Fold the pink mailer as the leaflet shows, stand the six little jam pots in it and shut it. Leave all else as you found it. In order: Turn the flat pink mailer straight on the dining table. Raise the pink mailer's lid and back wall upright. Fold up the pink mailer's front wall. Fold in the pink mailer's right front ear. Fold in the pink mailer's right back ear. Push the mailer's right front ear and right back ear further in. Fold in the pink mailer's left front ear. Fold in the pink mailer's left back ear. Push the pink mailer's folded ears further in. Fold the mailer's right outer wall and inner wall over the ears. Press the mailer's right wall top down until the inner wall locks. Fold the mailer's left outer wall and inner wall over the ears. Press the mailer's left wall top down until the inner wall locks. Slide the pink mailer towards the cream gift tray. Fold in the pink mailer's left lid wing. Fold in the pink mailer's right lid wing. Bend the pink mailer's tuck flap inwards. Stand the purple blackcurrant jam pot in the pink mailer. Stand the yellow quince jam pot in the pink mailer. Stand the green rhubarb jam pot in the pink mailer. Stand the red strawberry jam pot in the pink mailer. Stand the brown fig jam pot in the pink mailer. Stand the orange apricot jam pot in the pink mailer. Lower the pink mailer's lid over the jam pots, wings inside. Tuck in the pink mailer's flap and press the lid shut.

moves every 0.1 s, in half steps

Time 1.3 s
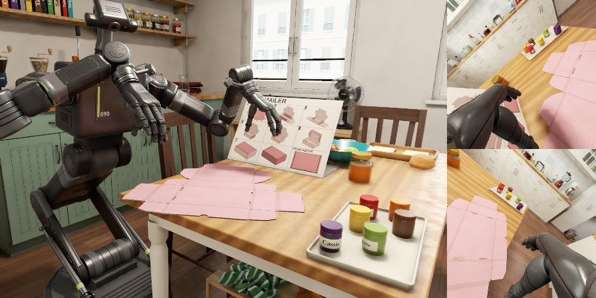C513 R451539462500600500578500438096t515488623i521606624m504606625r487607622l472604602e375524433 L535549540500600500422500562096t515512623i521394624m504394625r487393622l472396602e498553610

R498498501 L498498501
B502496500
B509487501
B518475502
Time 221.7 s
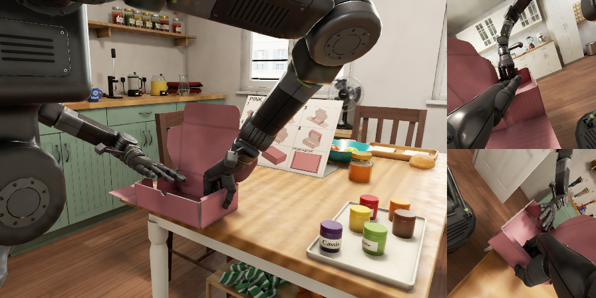C513 R501579441510598514413502549010t516537623i521562625m504560625r487558621l473559609e540481370 L451586467524585454422546543028t556396574i526359601m504346601r483355598l461377585e365517472

Rt500504499 L496510493
L494510492l499500500
Rt500505498i499498499 L493510494
L495510496
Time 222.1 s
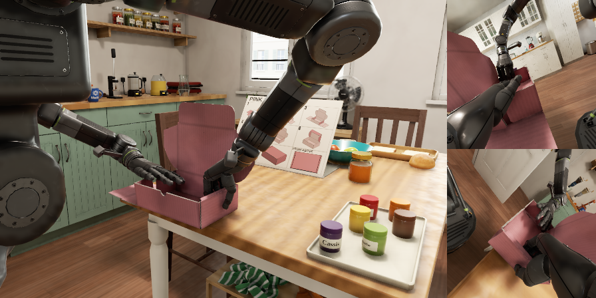C513 R501579441510598514413502549009t516537623i521562624m504560625r487558621l473559609e540481370 L451587466525586455422546543028t556396574i526359601m504346601r483355598l460377585e364517471

L498510499502500501500
Ri500498500m500498499 L501508502505500497500
Rt499497501i501502501m500499500r500503500l500504500 L503508503506500495500
Rt500500501i501501501r501500500l500501500 L503508505506500495500t500501501
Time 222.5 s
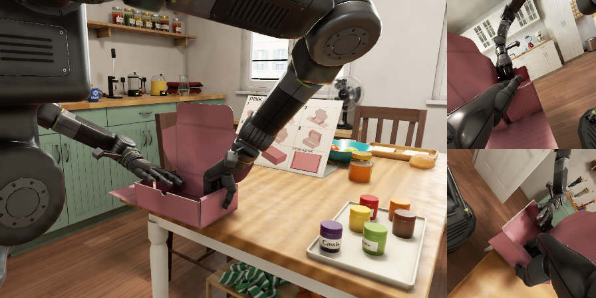C513 R501579441510598514413502549009t515537622i521562625m504560625r487558621l473560609e539481370 L451588467528586458424546545028t556396574i526359601m504346601r483355598l460377585e364518471

Rt500505499i500498499m500498499r500499500 L503508505507500496500
Rt501506498 L501508504509500496500
Rt500504499i500498499m500497499r500498500l500498500 L501510502510500495500
Rt500502500m500498500 L501510502508500494500t499500501
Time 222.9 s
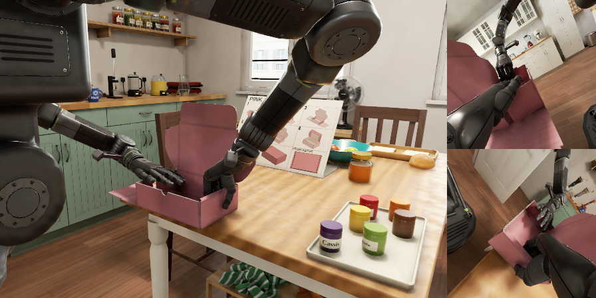C513 R501579441510598514413502549009t516537623i521562624m504560625r487558621l473560609e540481370 L452588468531588463425546547028t554396574i526359601m504346601r483355598l460377585e363518471

hold
Rt500501500i500500501 L497508495500500500500t500501501
Rt500501500 L494508492497500503500t503502501
Rt500499500i500501500 L493506490494500507500
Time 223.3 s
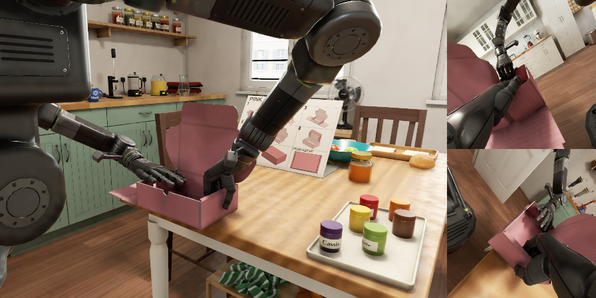C513 R501579441510598514413502549010t515536624i521563625m504560626r488557622l473559609e539481370 L453588469532587463426547548028t552395574i526359601m504346601r483355598l460377585e363518470

Ri500501500m500499500 L491506487491500508500t502501501
Rt500499500 L493506490492500506500
Rr499500500
Lt503501501l500501501
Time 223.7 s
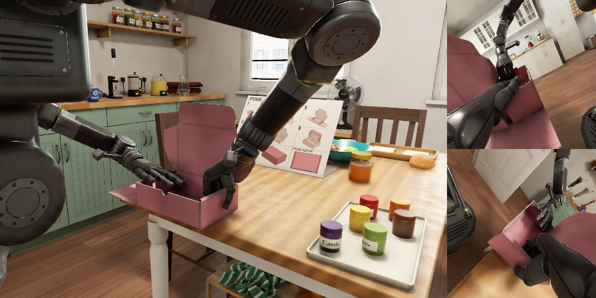C513 R500579441510598514413502549012t515535624i521564625m504560626r487557622l473559609e539481370 L452588467529587459424547546028t553396575i526359601m504346601r483355598l460377585e364518471

Rt500499500r500499500 L497508495
Lt504502500
Lt501500500
Rt500498501i500498500m500502499r500505500l500506500 Lt499500500
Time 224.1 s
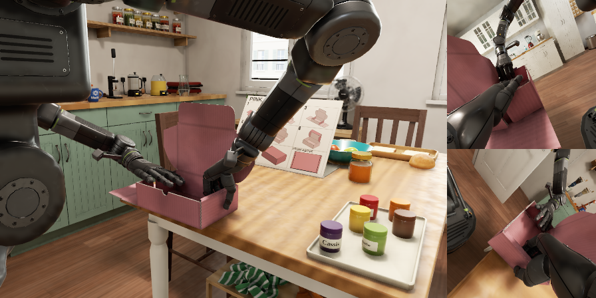C513 R500579441510598514413502549013t515534624i521564625m504560626r487557622l473559609e539481370 L452588467529587460424547546029t558397574i526359601m504346601r483355598l460378586e364518471

Rr500506499e502506492 Lt496499501
Rm501502499e503522482
Rt500499500e502538471 Lt501500500l500499499
Ri500497500m500499500r500500501e502544465
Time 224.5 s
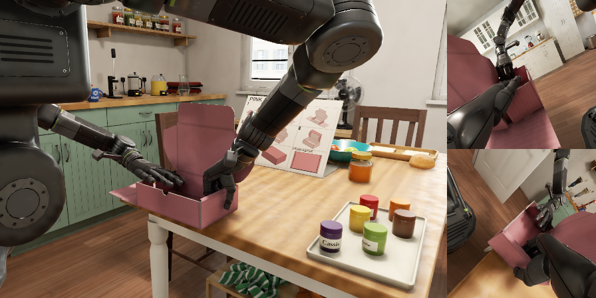C513 R500579441510598515413502549016t515532625i521564626m504563625r487563621l473565609e540485367 L452588467529587460424547546028t554395575i526359601m504346601r483355598l460377585e364518471

R501500498e499550462 Lt504502500
Ri500496499m500499500r500499500e496552465 Lt503502500
Re493552467
Re491552468 Lt502501501
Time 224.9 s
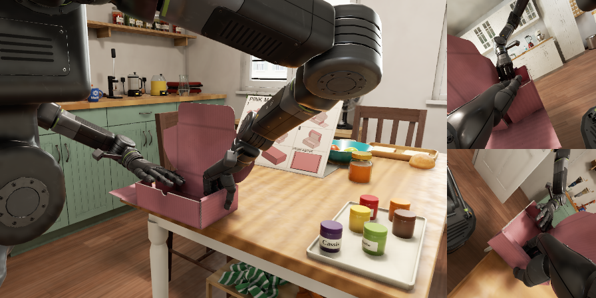C513 R500579441510598514413502549015t515532625i521562626m504562625r487562622l473565609e539494360 L452588467529587459424547546029t556397574i526359601m504346601r483355598l460377585e364518471

Re486554469 Lt500500501l500501501
Re482554470 Lt502501501
Re479556473 Lt500501501
Re476556474
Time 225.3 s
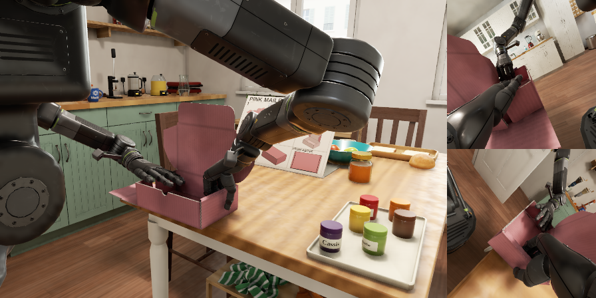C513 R500579441510598514413502549015t515532624i521562625m504561625r487562621l473565609e536505355 L452588467529587459424547546029t557397574i526359601m504346601r483355598l460377585e364518470

Re473556478 Lt500500501
Ri499497499e468556480 Lt500500501
Re464556481
Re461556484
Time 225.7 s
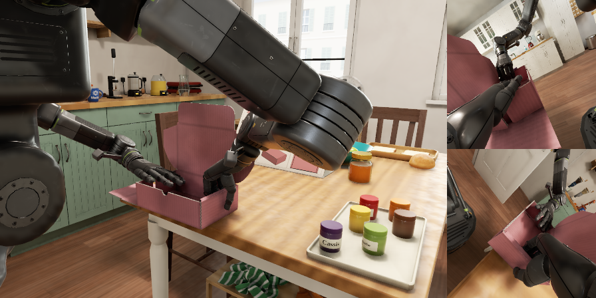C513 R500579441510598514413502549015t515532624i520562625m504561625r487562621l473565609e530516351 L452588467529587459424547546029t556396575i526359600m504346601r483355598l460377585e364518471

Re458556488 Lt502501500
Re453556490 Lt502501500
Ri501497499e447554495 Lt501501500
Re444552498
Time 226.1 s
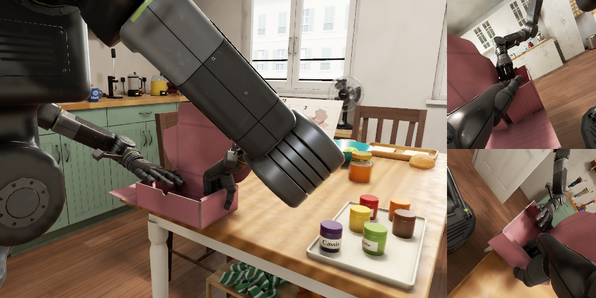C513 R500579441510598515413502549015t515532624i521562625m504561625r487562621l473565609e521527349 L452588467529587459424547546029t556396574i526359600m504346601r483355598l460377585e364518471

R500498500501500498500e444548500
R500498500510500493500i500497500e458536486 Lt502501501
R500494500522502483500 Lt503501501l500499500
R500494500529502479500
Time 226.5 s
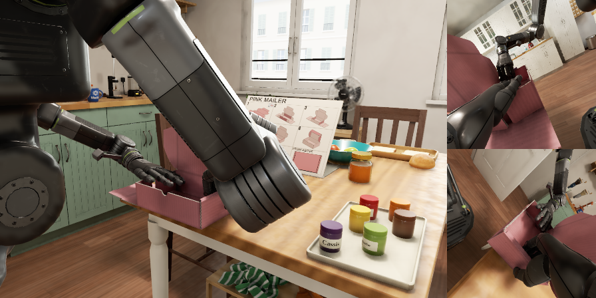C513 R500579442515597520413503550015t515532624i521561626m504561625r487562621l473565609e513534346 L452588467529587459424547546029t557397574i526359600m504346601r483355598l460377585e364518471

R500492500531502478500 Lt499500500
R499494502531502478500i499498499 Lt499500500l499499499
R499494502531502478500 Lt499500500l499500499
R499498502530502477500 Lt500500501l499500500
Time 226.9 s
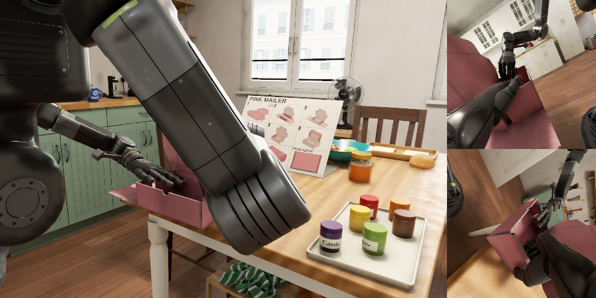C513 R501577443529587539415505552015t515532624i521562626m504561625r487562621l473565609e510536337 L452588467529587459424547546029t555396574i526359600m504346601r483355598l460376584e364518471

R502500501530502477500 Lt499500501
R502502501529500479500 Lt500500501l500501501
R502504501527500481500 Ll501502502
R502506501516500488500
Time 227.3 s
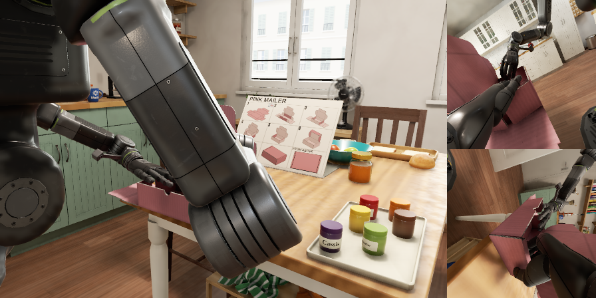C513 R501577443541574554416507553015t515531625i521562625m504561625r487562621l473565609e506538330 L451588467529587460424546546028t555396574i526359600m504346601r483355598l460377585e364518470

R501508502508500494500 Lt502501500
R501508502
Ri501498499 Lt501501501
hold
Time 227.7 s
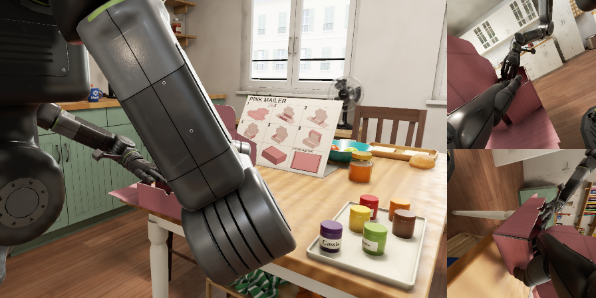C513 R502578444543570557416507554015t515531625i521561625m504561625r487562621l473565609e505538329 L451588467529587459424546546029t556396574i526359600m504346601r483355598l460377585e364518471

hold
R501500498t500501500i500499500 Li500500499l499500500
R502500499
R504502501i500499500 Li500500499
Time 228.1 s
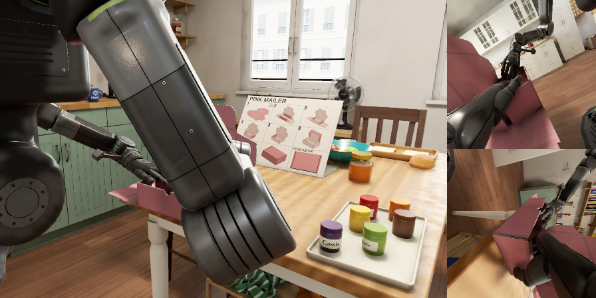C513 R502578444542570557416507554015t515531625i521561625m504561625r487562621l473565609e505538328 L451588467529587459424547546028t556396575i526361602m504346601r483355598l460377585e364518470

R505504504i500499500 Li501496495
R505504506501498502500
R505502504
R505502504 Li500496495
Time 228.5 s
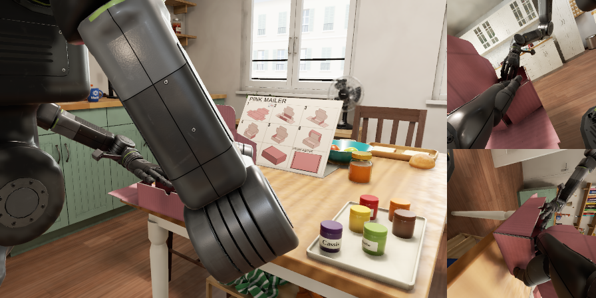C513 R502579444541571557415506553015t515532625i521562625m504561625r487562621l473565609e506538329 L451588467529587459424547546028t556396575i527360601m504346601r483355598l460377585e364518470

R505504504502500501500i499499500 Lt499500500
R505504506 Ll501501501
R505504504
Lt501500500
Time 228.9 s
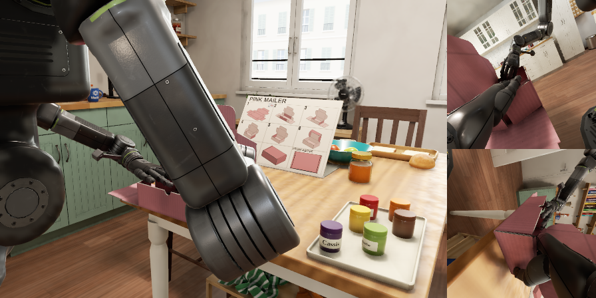C513 R503580445541570558415505553015t515532625i521562626m504561625r487562621l473565609e506538330 L451588467529587459424547546028t554396574i526359601m504346601r483355598l460378586e364518470

R502500501 Lt502500500
hold
hold
R502502501i501498499 Lt501501501
R502504501 Ll499500500
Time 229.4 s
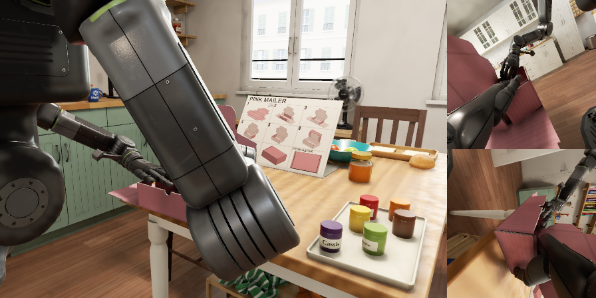C513 R503580445541570558415505553015t515532625i521562626m504561625r487562621l473565609e506538330 L451588467529587460424547546028t556396574i526359601m504346601r483355598l461378586e364518470

R500506500
R500506500
hold
Ll500499500
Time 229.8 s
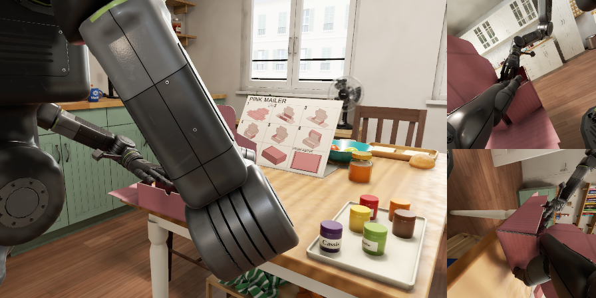C513 R503581445541570558415506553015t515532625i521561625m504561625r487562621l473565609e506538330 L451588467529587460424547546029t556396574i526359601m504346601r483355598l460378585e364518470

hold
Ri499499500 Lt500500501
Ll500500499
Lt500501500l500501500
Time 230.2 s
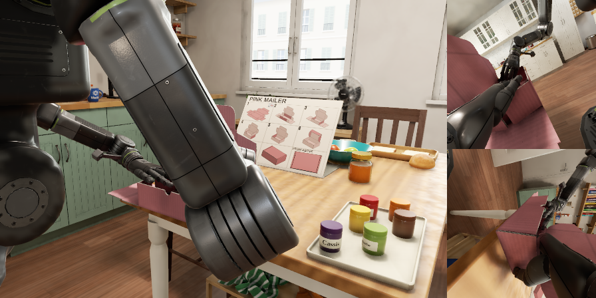C513 R503581445541570558415505553015t515532625i521562625m504561625r487562621l473565609e506538330 L451588467529587460424547546029t556396575i526359600m504346601r483355598l460377585e364518470

Lt501501500l500499499
R504500501 Lt501501500l500500501
Lt502501500
Lt503501500l500501500
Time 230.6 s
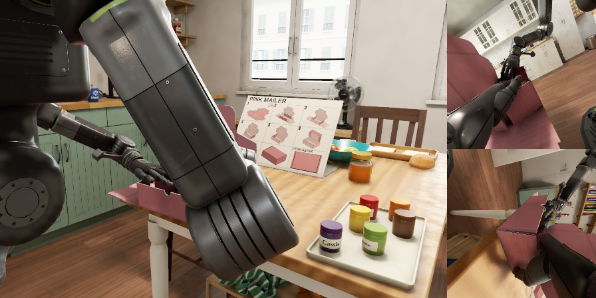C513 R503581445541570558415505553015t515532625i521562625m504561625r487562621l473565609e506538330 L451588467529587459424547546029t555396574i526359600m504346601r483355598l460376585e364518471

R502500499i501499500 Ll500501500
Lt503501501l500501501
Lt501501501l500499499
Ri500498500 Lt498500501
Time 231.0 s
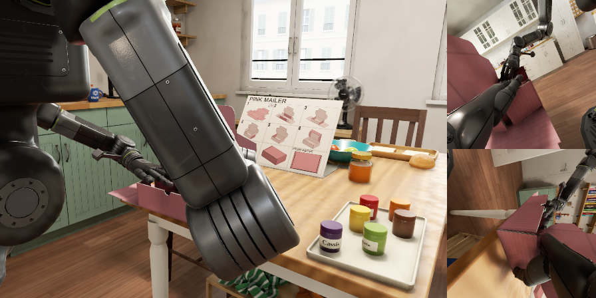C513 R503581445541570558415505553015t515532625i521562626m504561625r487562621l473565609e506538330 L452588467529587460424547546030t558397574i526359600m504346601r483355598l461379588e364518471

Lt496499501
Ll499499498
R502500501502500501500 Lt498499501l499499498
R501502502505500497500
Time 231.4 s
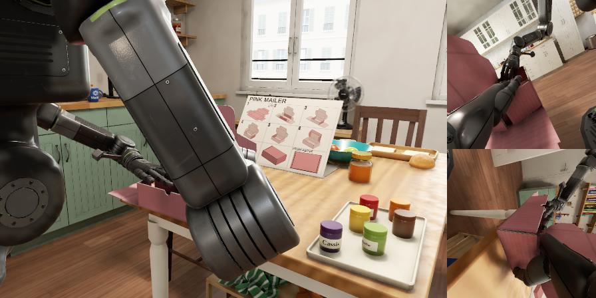C513 R503581445541570558415505553015t515532625i521562626m504561625r487562621l473565609e506538330 L451588467529587460424547546028t555396575i526359600m504346601r483355598l460378586e364518470

R503502505507500496500i499498499 Ll499499497
R503502505508498494500 Ll499499497
R503500505507498496500 Lt501501500l500498496
R503500503503500497500i500499499 Lt500501500l500497494
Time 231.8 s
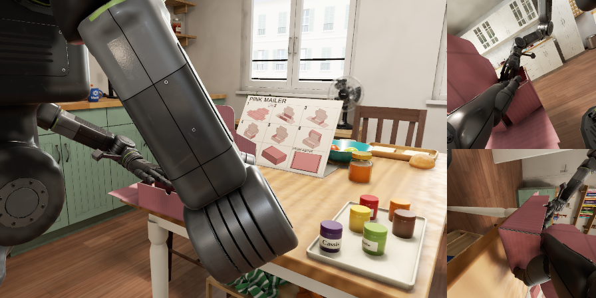C513 R504581446542566562415505553014t515532625i521561625m504561625r487562621l473565609e505538329 L451588467529587460424546546028t553395575i526359600m504346601r483355598l460378587e364518470

Lt501501500l499496493
Ll499496493
Ri500499500 Lt503501500l499497494
R502500501502500499500 Lt504501500l499496493
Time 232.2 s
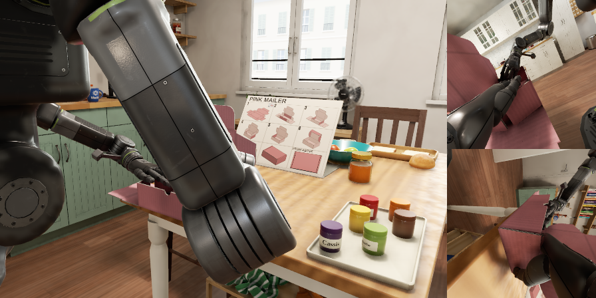C513 R504581446543566562415506553015t515532625i521562625m504561625r487562621l473565609e505538329 L451588467529587459424546546028t554396574i526359600m504346601r483355598l460375583e364518470

R502502501507500496500 Ll499497493
R503504503510500495500 Ll499497493
R504506501508500494500 Lt499500501l499497493
Lt499500501l499497493
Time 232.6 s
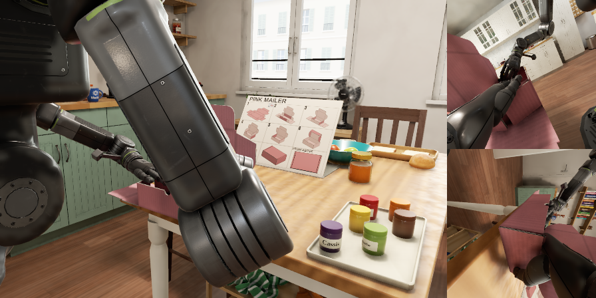C513 R504581447545562564416506553015t515532625i521562625m504561625r487562621l473565609e504539328 L451588467529587459424547546029t556396574i526359600m504346601r483355598l459372578e364518470

Ll499498494
Ll499498495
Ll500499496
Rt500506500i501500500m500496500r500495500l500495500 Li500501500l500499496
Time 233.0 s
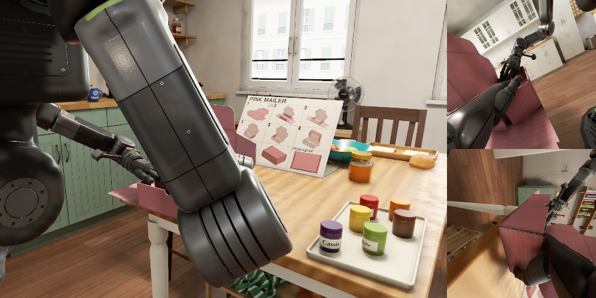C513 R504581447545562564416506554015t515532625i521562625m504561625r487562621l473564609e504539328 L451588467529587459424547546028t555396574i526359600m504346601r483355598l459371577e364518470

Ll500499497
Rt500501499m500495500r500495500l500495500 Ll500500497
Rt500506498i499497499m500500499l500497500 Lt500501501i501495494
Rt501514495i499494498m500498498
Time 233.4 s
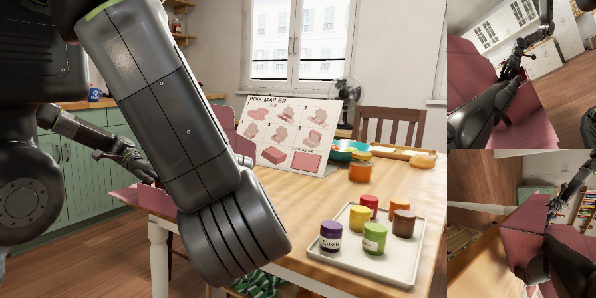C513 R504581447545562564416506554012t515534625i521562625m504559625r487556622l473558609e504539328 L451588467529587459424546545027t555396574i526361602m504346601r483355598l459371575e364518470

Rt502521493i499491497m500496498 Ll500502502
Rt502521492i500491497 Lt500500501l500503504
Ri500494498 Ll500503505
R498506499m500497499 Lt500501501i500497496l500502504
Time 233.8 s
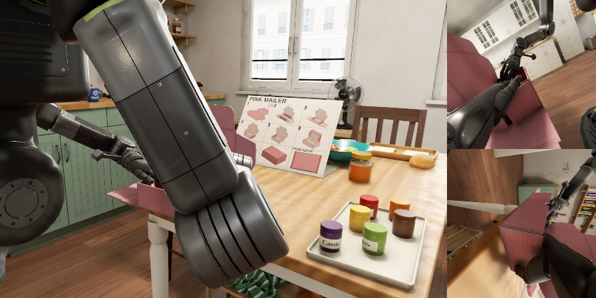C513 R504581447546562563417506555005t515537624i521557624m504557624r487556622l473558609e503539328 L451588467529587459424546546028t555396575i527360601m504346601r483355598l459374579e364518470

Lt501501501l500501503
Ll500501503
Ll501501503
Ll501502503
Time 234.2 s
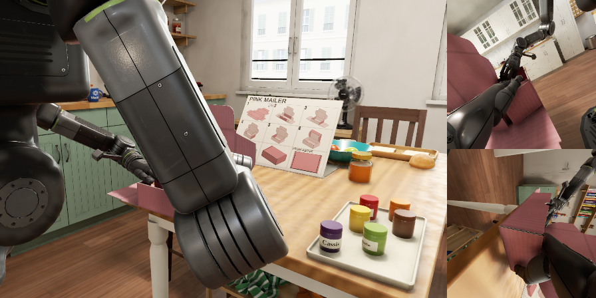C513 R504581447546562563417506555005t515537624i521557624m504557624r487556622l473558609e503539328 L451588467529587459424546546029t556397575i526360601m504346601r483355598l460375582e364518470

Rt501517494i499497499 Lt499500500
R498508499t501514495i500498500m500498499
Rt500513496i500499500 Ll500501501
R498510499t500512496m500499499
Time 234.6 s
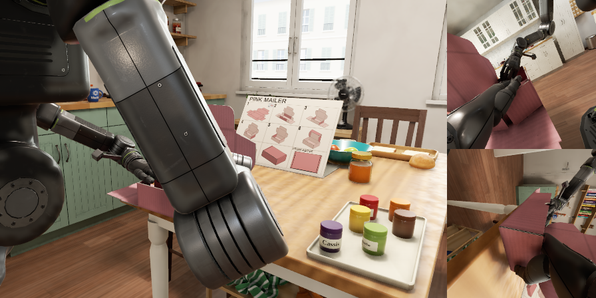C513 R504581447546562563417506555006t515537624i521558624m504557624r487556622l473558609e503539328 L451588467529587459424546546029t555396575i526360601m504346601r483355598l460377584e364518470

R500512500t500511496 Lt499499500
R500512500i499500500 Ll500501501
R500514500t501510497 Lt500500499
R500516500 Lt501501500l500500501
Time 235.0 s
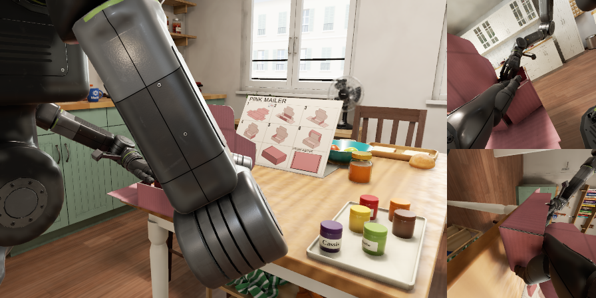C513 R504581447546563563417506555006t515536624i520558624m504557624r487556622l473558609e503539328 L451588467529587460424546546028t554395574i526360601m504346601r483355598l460378585e364518470

Ri501500500m500499500 Lt501501500
R500518500t501510497m501500500
Ri500499500 Lt502501500
Lt503501501
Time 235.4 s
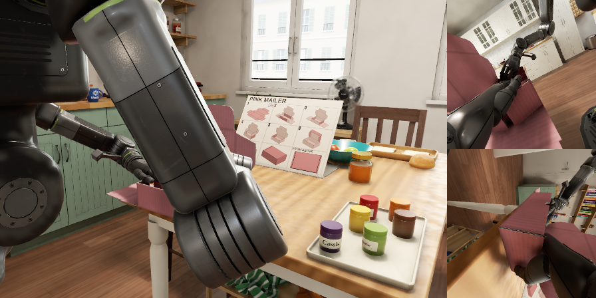C513 R504581447546563563416506555007t514536624i521558625m505557624r487556622l473558609e503539329 L451588467529587460424546546029t555396574i526360601m504346601r483355598l460377585e364518470

Rm499500500
Lt500501501
Lt497500500
hold
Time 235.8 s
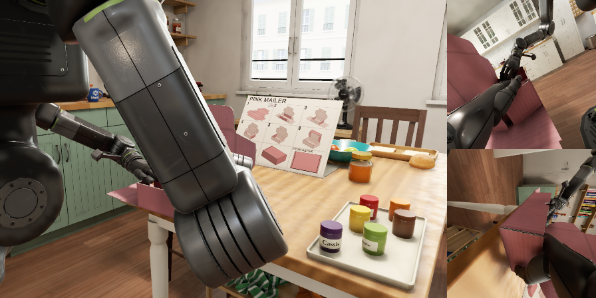C513 R504581447546563563416506555007t514536624i520558625m504558624r487556622l473558609e503539329 L451588467529587460424546546029t554396574i526359601m504346601r483355598l460377585e364518470

Lt499499500l499500500
hold
Lt498499501
Lt499500501
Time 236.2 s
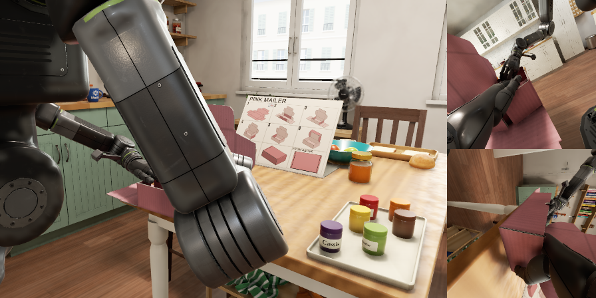C513 R504581447546563563416506555007t514536624i520558625m504558624r487556622l473558609e503539329 L451588467529587460424546546028t555396574i526359601m504346601r483355598l459377585e364518470

Lt500501500
Lt500501500l501500500
Rt501507498
Rt500502500i500499500 Lt499500501
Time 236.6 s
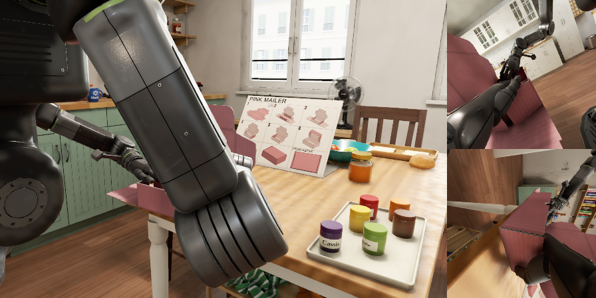C513 R504581447545563563416506555007t514536624i520558625m504558624r487556622l473558609e503539329 L451588467529587460424546546028t554396574i526359601m504346601r483355598l460377585e364518470

Rt500499500i500501500m500501500r500501500l500501500 Lt501500501
Rt500499500i500502500m500502500r500502500l500502500
Rt501499499i500503500m500503500r500503500l500503500 Lt499500500
Rt501499499i500503500m500503500r500503500l500503500 Lt499500500
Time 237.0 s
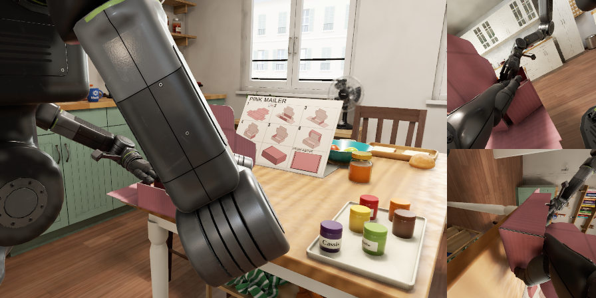C513 R504581447545563563416506554013t514533624i520560625m504560624r487559622l473560609e504539329 L451588467529587460424546546028t554396574i526359601m504346601r483355598l460377585e364518470

Ri500501500
Rt500499500i500499500 Lt499500500l500501501
Ri500499500
Lt498500500
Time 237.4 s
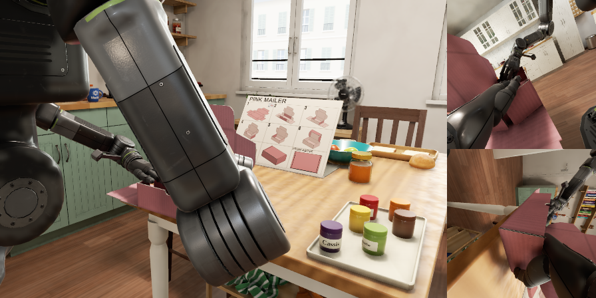C513 R504581447545563563416506554014t514532624i520560625m504561624r487560622l473562609e504539329 L451588467529587460424546546028t552395574i526359601m504346601r483355598l460378586e364518470

Rt500499500i500501500r500503500l500503500 Lt498499500
R503510497503498497500t501499500l500504500 Lt498499501l499500500
R501506496502496499500i500502501m500501501 Lt498499501
R502502499502496499500 Lt499501500
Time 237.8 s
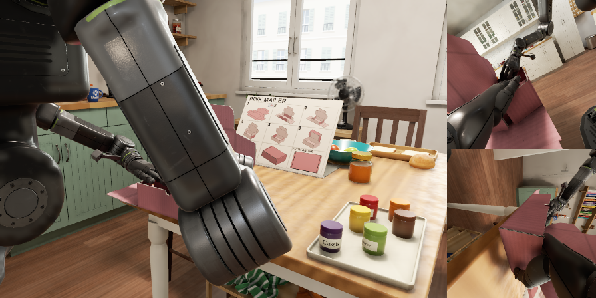C513 R504581447544564563415506553017t515531624i520562625m504562625r487563622l473566609e504539329 L451588467529587460424547546027t552395575i526359600m504346601r483355598l460377585e364518470

R502498499502498501500 Lt498500500
R501494498499498502500 Lt500501500
R501488498497498503500 Lt502501501
R501482498492498506500e519490508
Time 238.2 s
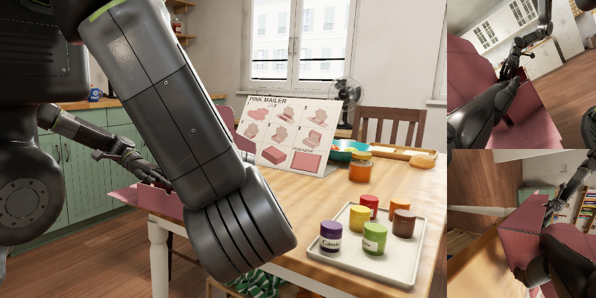C513 R504580447542566562415506552018t515531624i520564626m504562625r487563622l473566609e505538329 L451588467529587460424546546028t551395575i526359600m504346601r483355598l460377585e364518470

R499480498490498507500i501498499 Lt501500500l500500499
R499486498492500506500 Lt499500500
Lt499500500
Ri500497499 Ll501500501
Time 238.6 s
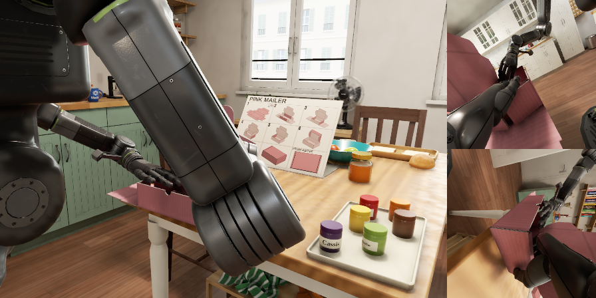C513 R504578446540570559415505552018t515531624i522565626m504562625r487563622l473566609e507537331 L451588467529587460424546546027t551395574i526359600m504346601r483355598l460377584e364518470

Ll501500500
Ri500496499 Ll501500501
Ri499496499 Ll500500501
R502502501505498497500
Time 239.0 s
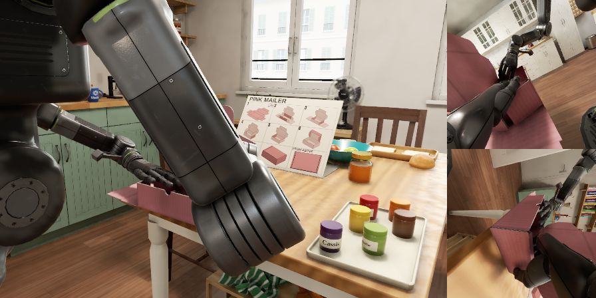C513 R503578446540570559415505552018t515531624i521564625m504562625r487563622l473566609e507537331 L451588467529587460424547546027t551395574i526359600m504346601r483355598l461376585e364518470

R504508501513498491500i499496499 Ll499500500
R506512502515500490500i500496499
R506512502511500491500
R504508501506500495500 Ll500501500
